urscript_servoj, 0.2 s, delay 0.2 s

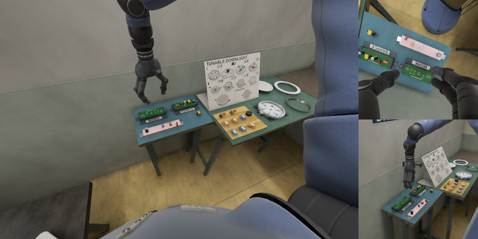R joints 129 16 -112 114 -66 30 66, 632 43 196, 0 0 -100, -51 86 0, 75, tips 0 -56 177, 15 42 178, -15 42 178. Torso joints 541. Camera 134 -14 555, 66 -9 -74, -14 -99 0
servoj([2.2505, 0.2798, -1.9576, 1.9851, -1.1437, 0.5209, 1.1489])
rq_move(129)
set_thumb([0.000, -0.056, 0.177])
set_index([0.015, 0.042, 0.178])
set_middle([-0.015, 0.042, 0.178])
set_torso([0.541])

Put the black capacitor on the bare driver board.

servoj([2.2303, 0.2496, -1.9459, 2.0287, -1.1060, 0.4813, 1.0140])
rq_move(189)
set_thumb([0.000, -0.037, 0.177])
set_index([0.015, 0.023, 0.178])
set_middle([-0.015, 0.023, 0.178])
